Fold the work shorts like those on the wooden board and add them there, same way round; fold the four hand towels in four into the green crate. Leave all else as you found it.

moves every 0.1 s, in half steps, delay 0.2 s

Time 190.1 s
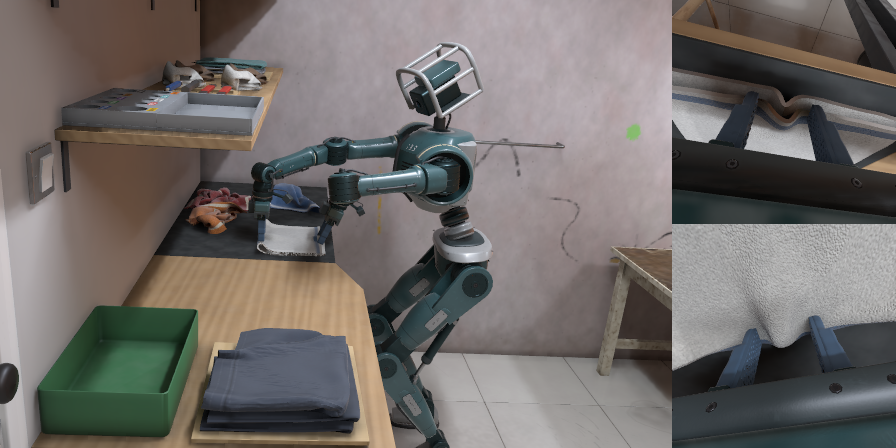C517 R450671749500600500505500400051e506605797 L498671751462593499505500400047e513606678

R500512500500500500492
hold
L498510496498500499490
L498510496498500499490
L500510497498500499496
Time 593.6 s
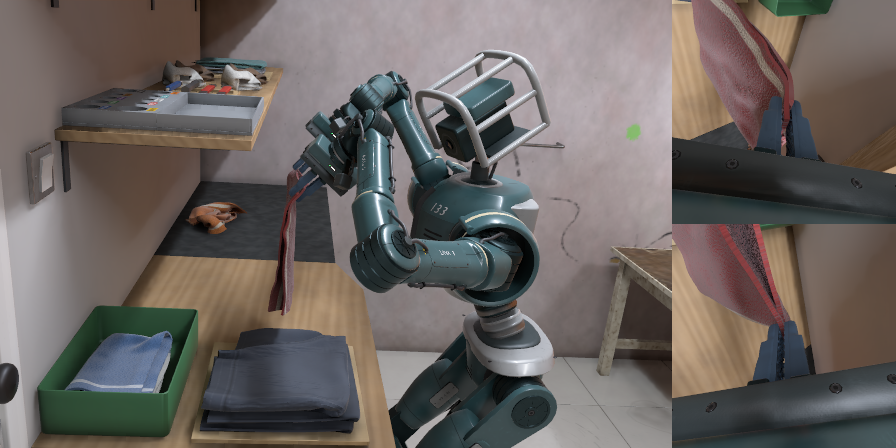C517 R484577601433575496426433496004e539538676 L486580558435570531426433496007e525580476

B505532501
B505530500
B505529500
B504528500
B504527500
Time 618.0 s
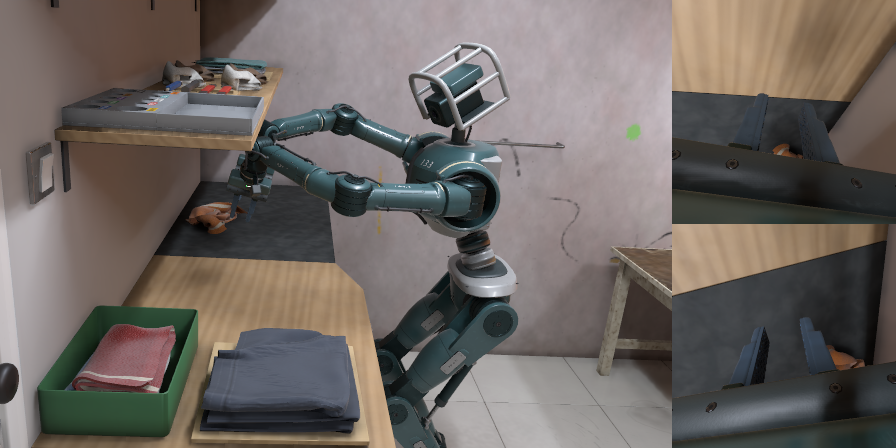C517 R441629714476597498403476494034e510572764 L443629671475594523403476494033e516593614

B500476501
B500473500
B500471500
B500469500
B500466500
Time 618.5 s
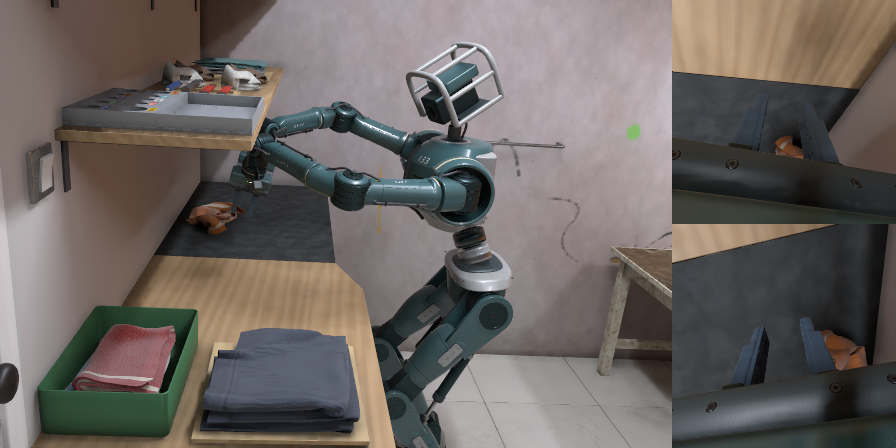C517 R440629727476597498403476494034e509572776 L443629683475594523403476494033e516593626

B500465500
B500463500
B500462500
B500462501
B500462501
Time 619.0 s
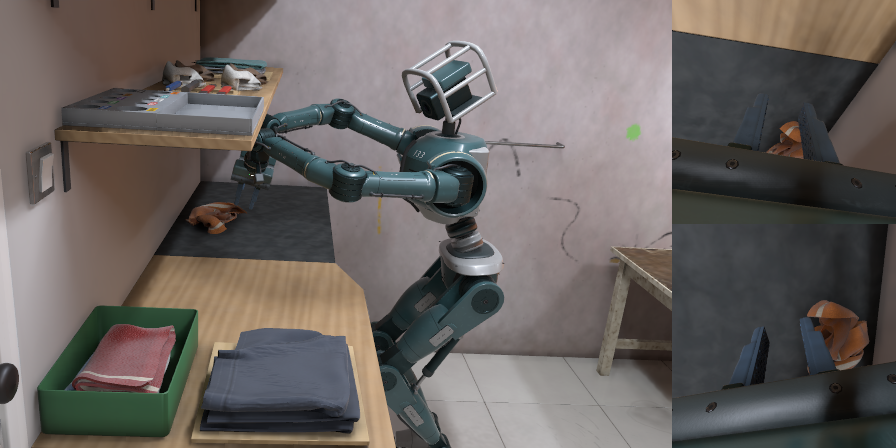C517 R439629746476597498403476494034e508572794 L441629702475594523403476494033e515593644

B500462500
B500462500
B500463500
B500465500
B500466500
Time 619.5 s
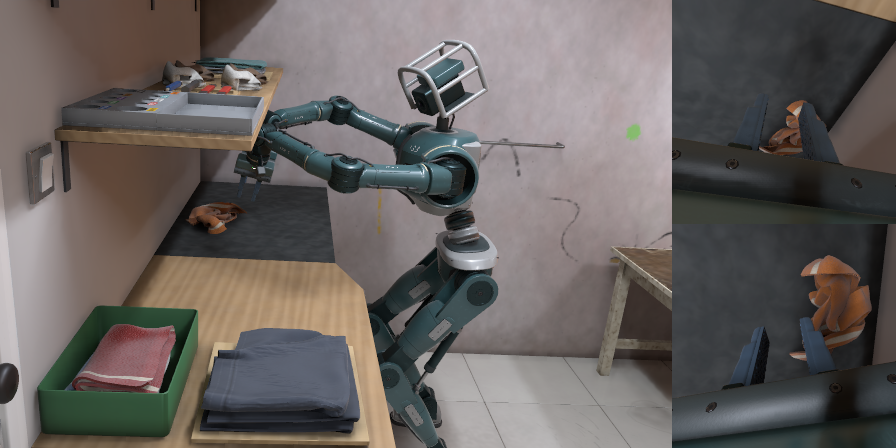C517 R438629766476597498403476494034e507572815 L440629723475594523403476494033e513593665

B500468501
B500470501
B500473500
B500476500
B500479500
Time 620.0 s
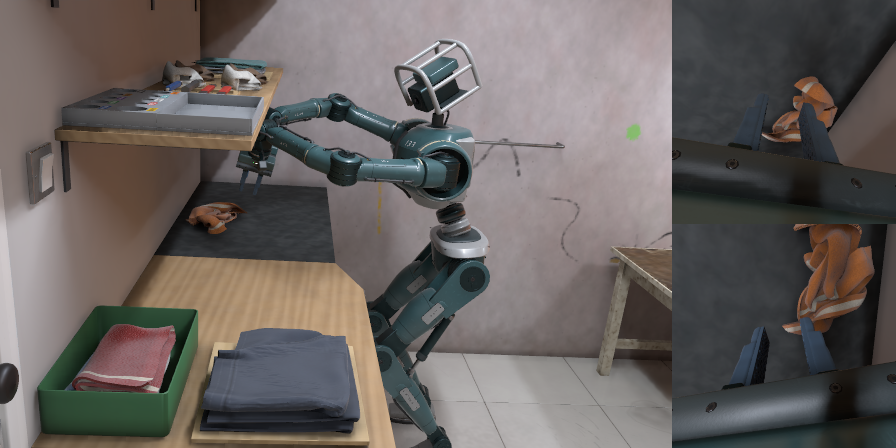C517 R437629784476597498403476494034e506572833 L439629741475594522403476494033e512593683

B500482500
B500486500
B500489500
B500493500
B500497500
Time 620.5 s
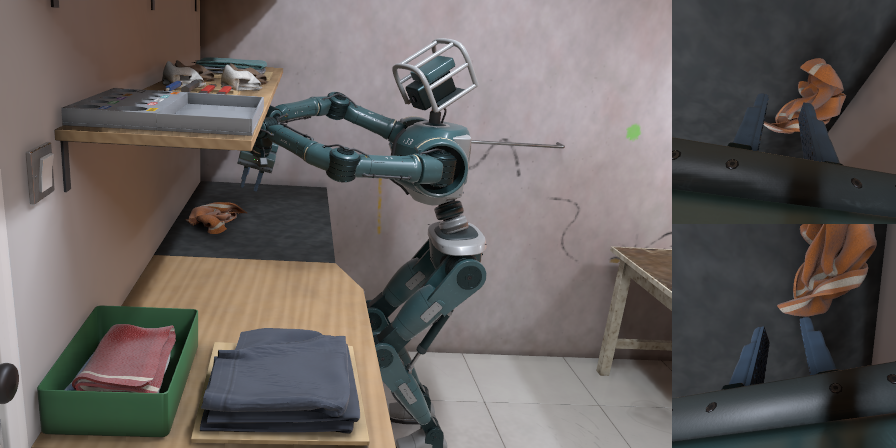C517 R436629794476597498403476494034e505572844 L439629751475594522403476494033e512593694

hold
hold
hold
hold
R517496508488500499500 L501508511511490496500
R535494514480502497503 L503516525522480494503
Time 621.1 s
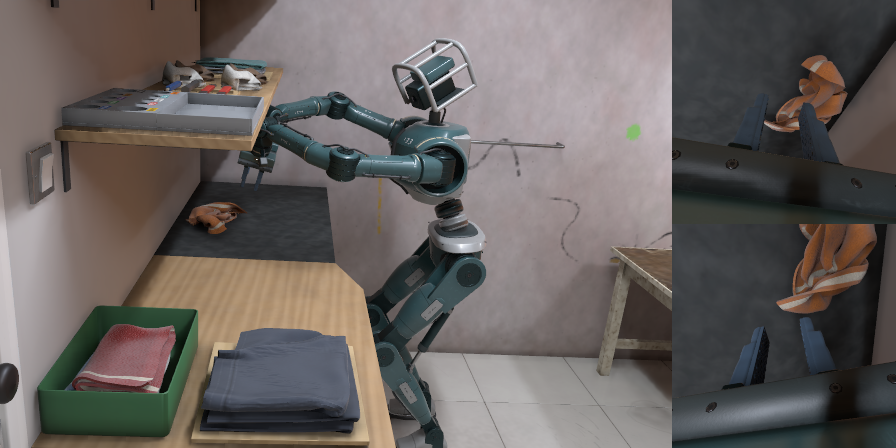C517 R436629795476597498403476494034e505572846 L439629752475594523403476494033e512593696

R541490519475502496500 L504518531526476493500
R540490516475502496500 L503516528526476493500
R538490517475502496500 L502518527527476491500
R540490516474500495500 L503518528527476491500
R539490518474502495500 L502516527526476493500
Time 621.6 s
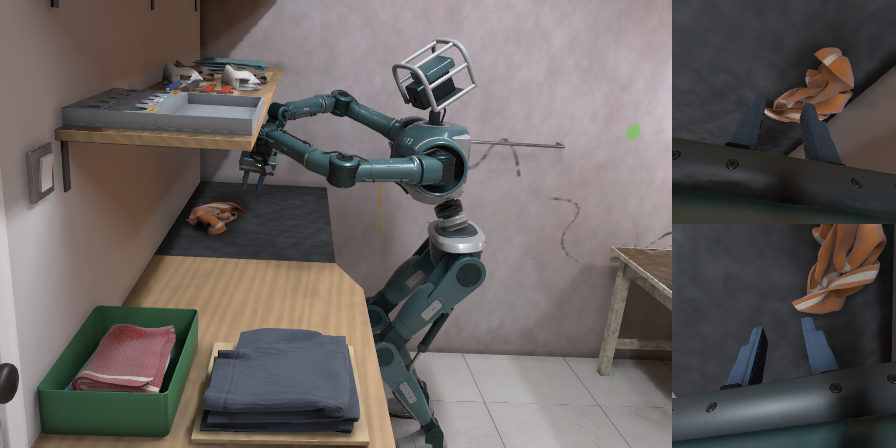C517 R444628799478596482403477499037e509571861 L439633758475590535405484474036e512599694

R539490518475502496503 L502518527526476493503
R540490516475502496500 L502518530526478493500
R539490518475502496500 L501516528526478493503
R539490518475500496500 L502516527526476493500
R537490514475500496500 L500516526526476493500
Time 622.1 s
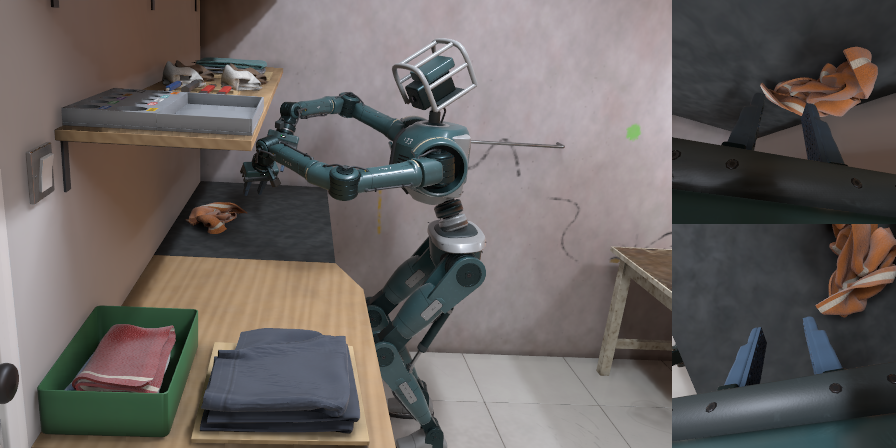C517 R455625803480590460402481505040e517575880 L440638765473582551413501452039e514607692

R536490503475502496500 L497522530526476493500e509528495
R533490493475502496500 L493526535526476493500e506528502
R533490487475500496500 L490528538526476493500e503530510
R534490486475500496503 L490526538526478493500
R534488486474502495500 L490526535526478493500
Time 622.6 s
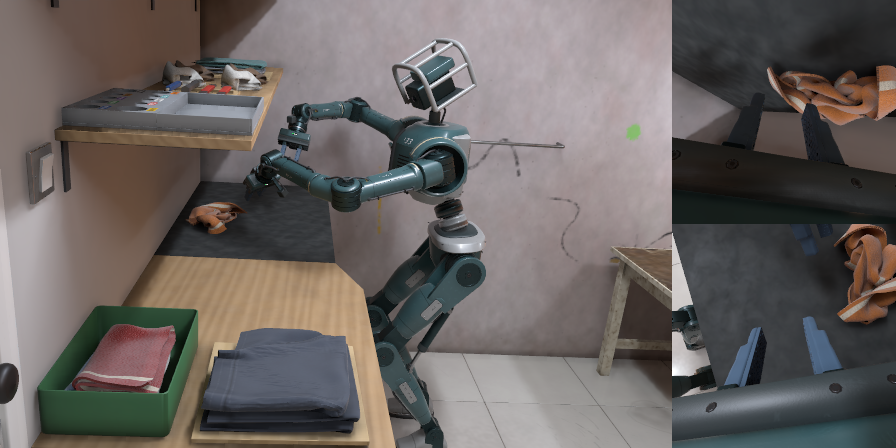C517 R465622805482578441402486511040e526582892 L439643773465570563427521436039e516615691

R534488486474502495500 L488526534528476494500
R533488487475502496500 L489528537526476493500
R533488487475502496500e525514520 L490528535526476493500
R533488487475500496500 L488526534526476493500
R533488487475500496500 L488528534526476493500
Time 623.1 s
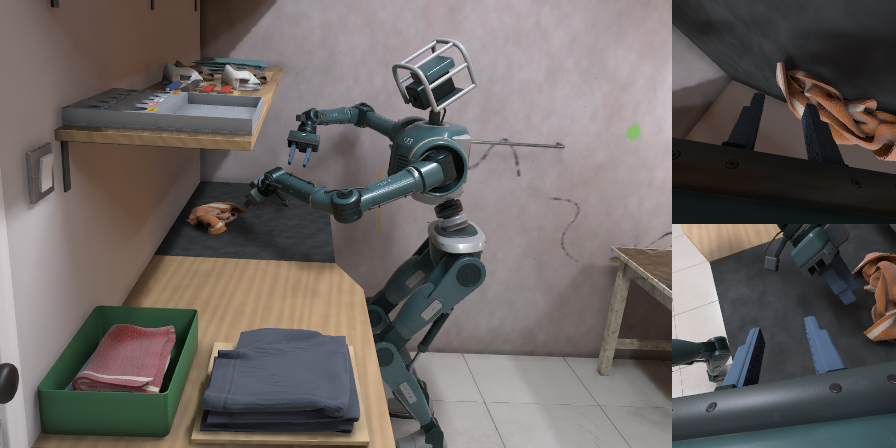C517 R474619801484563424401493515043e533588899 L436650784455556570444544429039e517624695

R533488487475502496500 L487526533526476493500
R531488489477502497500 L491524531525478494500
R519494495486500499500 L495514519515486497500
hold
R501500498
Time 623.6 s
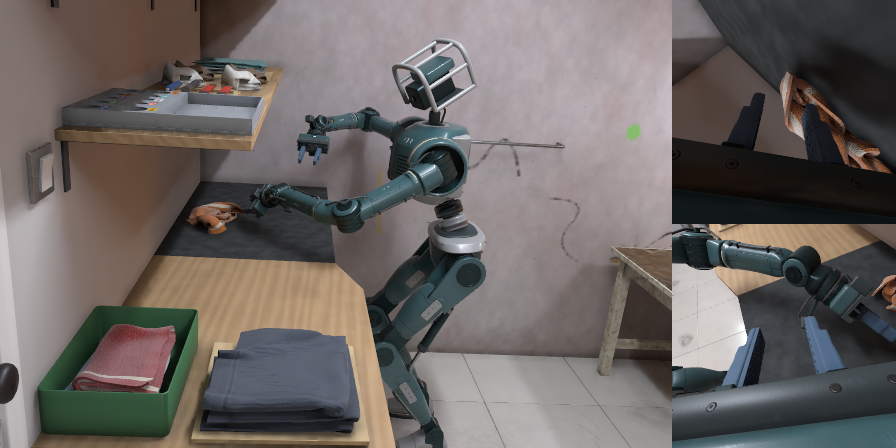C517 R483616798484544412401499517043e540593904 L433658793443542571464564432039e519634702

hold
L500502500
hold
R501500498 L500500500
hold
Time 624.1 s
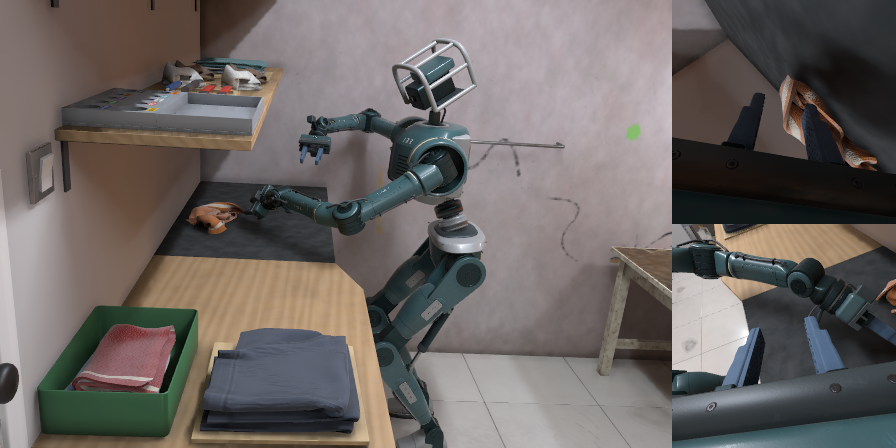C517 R484616798484542411401500517043e540593904 L433658793442541570466566433039e519635703

R501500498
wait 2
L489508511
L478516521500500500497
L476520527
L476520524
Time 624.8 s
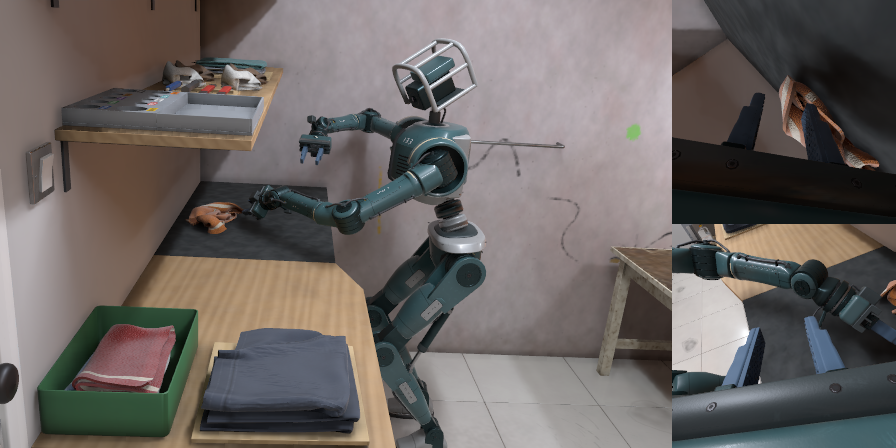C517 R484615797485542411401500517043e540593904 L431659795442541570465566433039e519635704

L480516522
L484510518
L486508515
L487508513500500500497
L493506509
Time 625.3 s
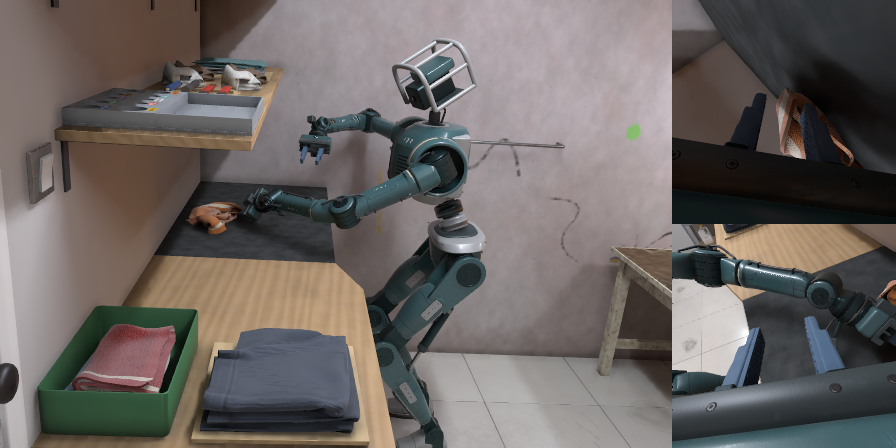C517 R484616797485542411401500517043e540593904 L426664801442541570465566433036e517634715

hold
L498500499
L498500499500500500491
hold
hold
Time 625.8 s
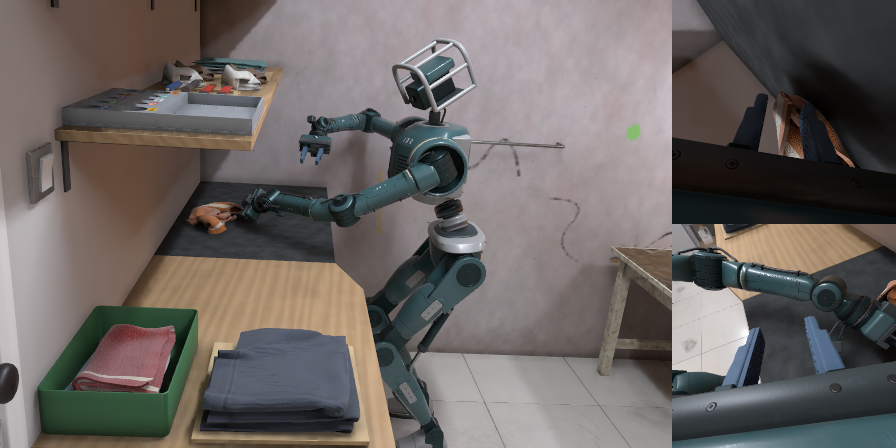C517 R484615797485542411401500517043e540593904 L424665803442541571465566433029e516634719

hold
L500500500500500500490
hold
L500500500500500500497
hold
L500500500500500500494
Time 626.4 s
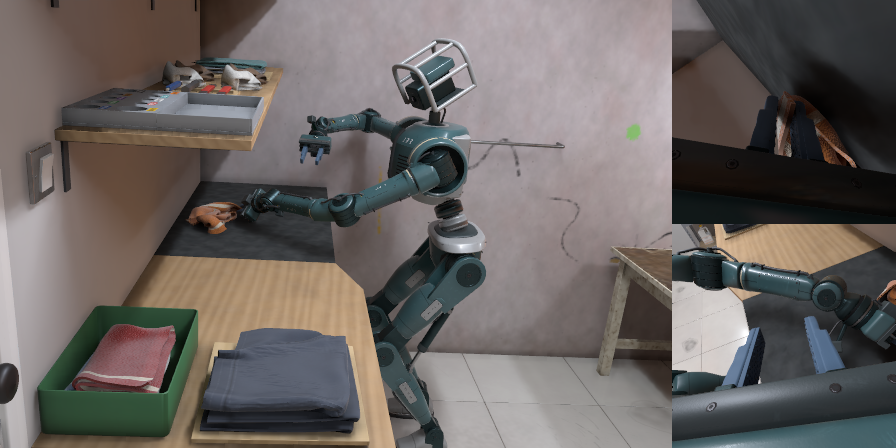C517 R484616797485542411401500517043e540593904 L424665803442541571465566433014e516634719

L500500500500500500494
hold
L500500500500500500495
hold
hold
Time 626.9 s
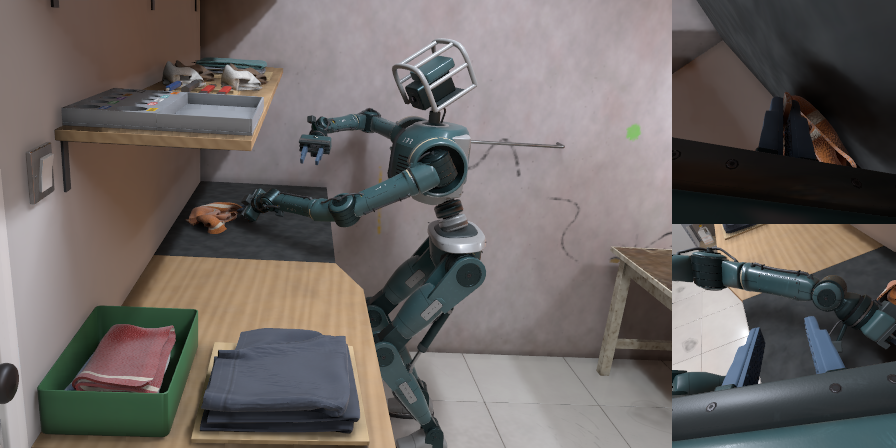C517 R484616797485542411401500517043e540593904 L424665803442541571465566433004e516634719

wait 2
L507482495492506501500
L513464490483512502500e486466469
L517456485480514502500e484458465
L518458486480514502500
L517458488481514505500
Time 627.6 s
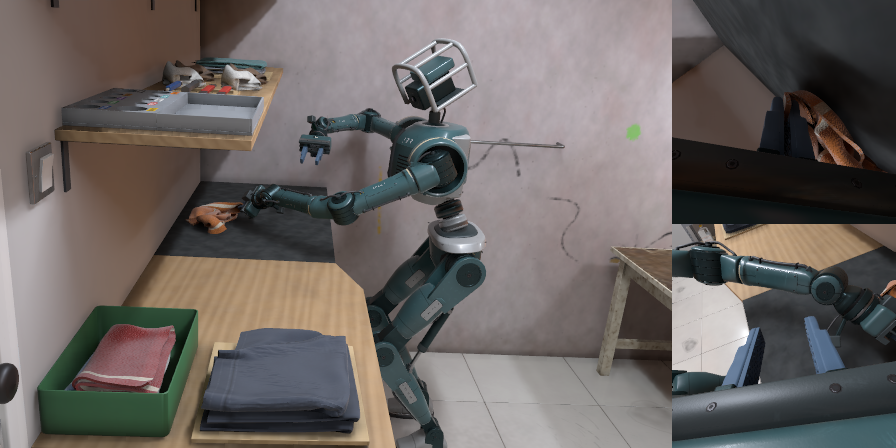C517 R484616797485542411401500517043e540593904 L426661802445545570462561431003e515631716

R500502500 L518458486481514505500
L530454475478518503500
L544452466472520503500
L551452461471522505500
L551452461472522503500
